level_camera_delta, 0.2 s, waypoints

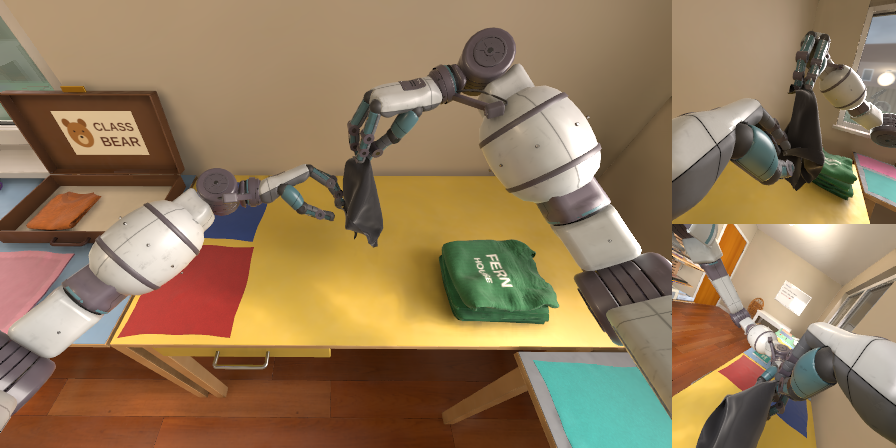R 54 318 476, -46 88 -8, -87 -47 -15, 0, tips 20 47 154, 30 62 155, 6 59 154. L -8 458 466, 80 53 -28, -55 46 -70, 19, tips 21 -38 153, 30 -77 155, 6 -78 154. Base. Head 0 48. Camera 1424, 0 74 67, 100 0 0

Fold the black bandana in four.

R500500500t506538483i498476488m501490494 L501500501500500500492t500496500i500506500m500505500 B500500500 E501500
